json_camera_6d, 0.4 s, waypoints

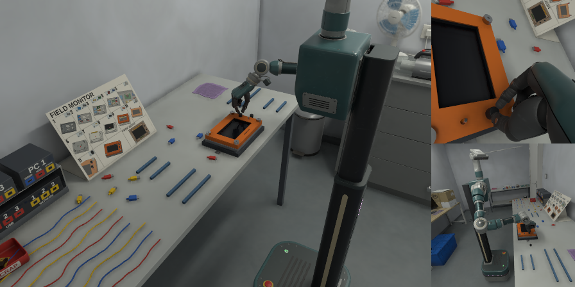R 117 -155 1686, 2 82 57, -95 19 -25, 0, tips 15 36 124, 17 57 125, 6 43 72, -10 40 61, -22 39 56. Base. Camera 1715, -2 -82 -57
{"arm": {"position": [0.117, -0.155, 1.686], "rotation": [0.313, 0.535, -0.785, -0.950, 0.190, -0.249], "gripper": 0.000, "thumb": [0.015, 0.036, 0.124], "index": [0.017, 0.057, 0.125], "middle": [0.006, 0.043, 0.072], "ring": [-0.010, 0.040, 0.061], "little": [-0.022, 0.039, 0.056]}, "base": [0.000, 0.000, 0.000]}

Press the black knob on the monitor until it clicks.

{"arm": {"position": [0.116, -0.155, 1.687], "rotation": [0.313, 0.535, -0.785, -0.950, 0.190, -0.249], "gripper": 0.012, "thumb": [0.015, 0.028, 0.124], "index": [0.015, 0.066, 0.126], "middle": [0.006, 0.044, 0.074], "ring": [-0.010, 0.041, 0.066], "little": [-0.021, 0.039, 0.059]}, "base": [0.000, 0.000, 0.000]}
